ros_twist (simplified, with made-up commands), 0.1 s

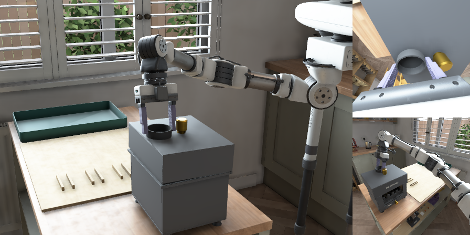R 874 138 280, 2 32 -95, -99 -11 -6, 72. Base. Camera 1215 1216 711, -32 -89 -33, -94 34 1

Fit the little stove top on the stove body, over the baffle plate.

twist: {linear: {x: 0.009, y: 0.002, z: -0.023}, angular: {x: -0.01, y: 0.07, z: 0.01}}
gripper: {position: 0.062}
cmd_vel: {linear: {x: 0.000, y: 0.000}, angular: {z: 0.00}}
